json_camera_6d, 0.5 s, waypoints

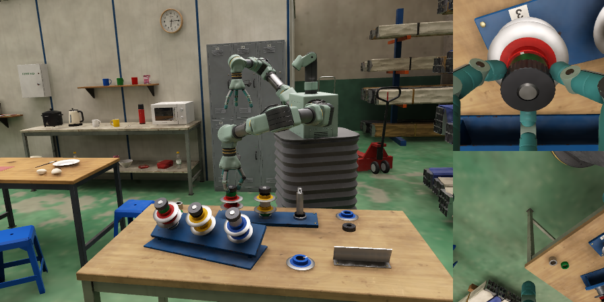R 65 -263 2040, 5 98 21, 8 21 -97, 142, tips 0 -82 147, 71 41 147, -71 41 147. L 20 163 1576, 5 98 21, 100 -6 5, 48, tips 0 32 146, 29 -16 147, -28 -16 146. Base. Camera 647, -5 -98 -21
{"right": {"position": [0.065, -0.263, 2.040], "rotation": [0.996, -0.061, 0.067, 0.079, 0.211, -0.974], "gripper": 0.142, "thumb": [0.000, -0.082, 0.147], "index": [0.071, 0.041, 0.147], "middle": [-0.071, 0.041, 0.147]}, "left": {"position": [0.020, 0.163, 1.576], "rotation": [-0.059, -0.210, 0.976, 0.997, -0.059, 0.048], "gripper": 0.048, "thumb": [0.000, 0.032, 0.146], "index": [0.029, -0.016, 0.147], "middle": [-0.028, -0.016, 0.146]}, "base": [0.000, 0.000, 0.000]}

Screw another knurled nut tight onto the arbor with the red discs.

{"right": {"position": [0.065, -0.263, 2.040], "rotation": [0.996, -0.063, 0.067, 0.079, 0.211, -0.974], "gripper": 0.142, "thumb": [0.000, -0.082, 0.147], "index": [0.071, 0.041, 0.147], "middle": [-0.071, 0.041, 0.147]}, "left": {"position": [0.020, 0.163, 1.576], "rotation": [-0.942, -0.025, 0.333, 0.331, -0.218, 0.918], "gripper": 0.064, "thumb": [0.000, 0.040, 0.146], "index": [0.035, -0.020, 0.147], "middle": [-0.035, -0.020, 0.147]}, "base": [0.000, 0.000, 0.000]}
